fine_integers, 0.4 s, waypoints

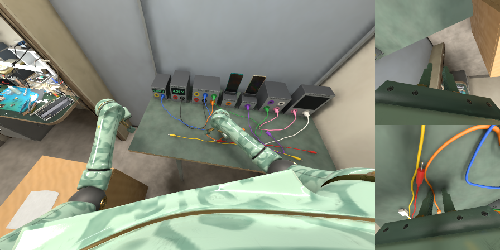R 416 -299 15, 10 -40 -91, 97 25 0, 22. L 530 254 125, 44 24 -87, -51 86 -1, 26. Base. Head -11 57. Camera 106 -13 654, 54 -10 -84, -19 -98 0
41608,-29851,1511,17012,22074,-3695,2229,53048,25395,12528,-6985,25340,1692,2578,0,0,0,-1902,9884

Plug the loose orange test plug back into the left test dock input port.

41704,-30071,3337,17099,22030,-3669,2687,53068,25358,12463,-6921,25407,1708,2578,19,12,1,-1893,9883
